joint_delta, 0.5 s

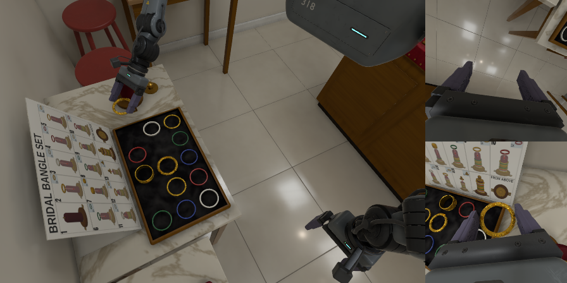R joints 32 78 -81 103 7 -17 -102, 489 -419 131, 75 14 -65, 18 -98 0, 75. L joints 85 68 -100 121 -75 -10 -45, 376 326 228, 3 -4 -100, -12 -99 3, 94. Torso joints 634. Base. Camera 643 169 829, -37 -33 -87, -73 68 5

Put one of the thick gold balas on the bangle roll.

R465589504590550346625495 B500500500
